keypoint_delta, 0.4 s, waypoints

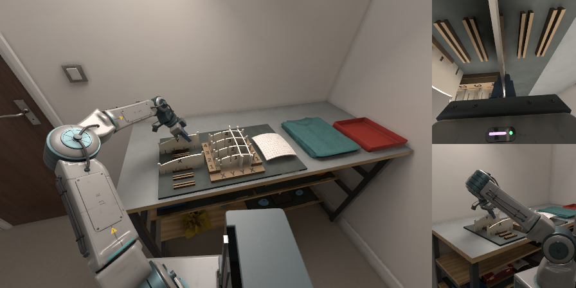R -138 510 665, 50 86 12, -24 0 97, 4. Base. Head -93 39. Camera 593, 0 63 77, 100 0 0

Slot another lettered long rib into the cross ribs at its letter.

R500487500499500504501500495 B500500500
